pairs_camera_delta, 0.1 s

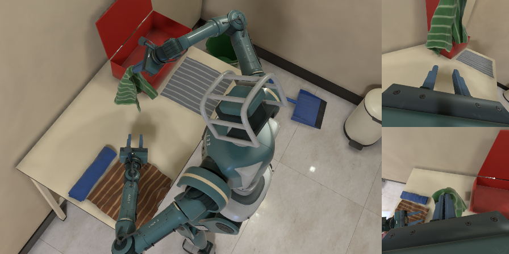R -215 -228 1667, -71 26 65, 10 -88 46, 3. L -233 45 1783, -2 -73 68, 100 4 7, 36. Base. Camera 1758, 7 -47 -88

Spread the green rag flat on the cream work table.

R: position x=-2 y=+0 z=+0 rotation rx=-0.4 ry=+3.0 rz=+5.7 grip=+3 | L: position x=+3 y=-1 z=+1 rotation rx=+0.8 ry=-0.3 rz=-0.9 | base forward=+0 left=+0 turn_left=+0.0
